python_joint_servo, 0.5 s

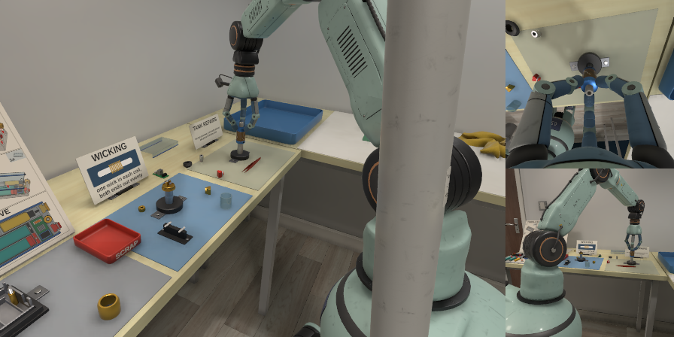R joints 20 26 82 5 62 89, 504 -185 105, 0 0 -100, -35 -94 0, 22, tips 0 -19 146, 15 10 146, -17 9 146. Torso joints 164. Base. Camera -125 475 407, 59 -68 -44, -73 -68 6
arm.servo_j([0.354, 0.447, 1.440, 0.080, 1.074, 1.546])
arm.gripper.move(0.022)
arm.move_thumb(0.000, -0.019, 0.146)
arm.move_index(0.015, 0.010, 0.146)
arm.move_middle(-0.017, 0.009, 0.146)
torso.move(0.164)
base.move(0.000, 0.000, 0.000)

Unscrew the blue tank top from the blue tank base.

arm.servo_j([0.357, 0.448, 1.435, 0.084, 1.084, 0.432])
arm.gripper.move(0.007)
arm.move_thumb(0.000, -0.007, 0.140)
arm.move_index(0.001, 0.001, 0.138)
arm.move_middle(-0.001, 0.001, 0.137)
